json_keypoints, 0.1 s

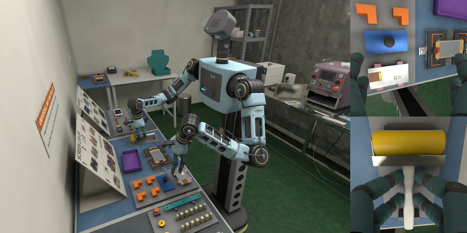R 458 -220 35, -9 1 -100, -14 -99 0, 6, tips 19 -11 130, 19 12 131, -19 13 131, -19 -13 131. L 423 195 147, 21 -36 -91, -4 -93 36, 112, tips 19 66 131, 19 -66 131, -19 -66 131, -19 66 131. Base. Camera 685 845 708, -36 -82 -45, -92 40 -1
{"right": {"points": [468.6, -221.5, 154.2, 459.5, -207.3, 34.7, 455.7, -233.5, 34.8], "thumb": [18.6, -11.0, 130.1], "index": [18.6, 11.7, 130.8], "middle": [-18.6, 13.0, 130.7], "ring": [-18.6, -12.8, 130.8]}, "left": {"points": [397.6, 238.9, 255.8, 419.8, 133.8, 171.0, 425.4, 256.3, 122.9], "thumb": [18.6, 66.1, 131.0], "index": [18.6, -66.1, 131.0], "middle": [-18.6, -66.0, 131.1], "ring": [-18.6, 66.1, 131.0]}, "base": [0.0, 0.0, 0.000]}

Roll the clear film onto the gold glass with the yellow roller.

{"right": {"points": [467.2, -213.0, 176.2, 455.1, -203.4, 56.8, 454.7, -223.3, 56.9], "thumb": [18.6, 8.5, 119.7], "index": [18.6, -18.6, 112.0], "middle": [-18.6, -18.5, 112.0], "ring": [-18.6, 17.8, 112.6]}, "left": {"points": [397.4, 239.0, 255.8, 419.7, 133.9, 171.0, 425.2, 256.4, 122.9], "index": [18.6, -66.2, 131.0], "middle": [-18.6, -66.2, 131.0], "ring": [-18.6, 66.2, 131.0]}, "base": [-0.1, 0.1, 0.000]}
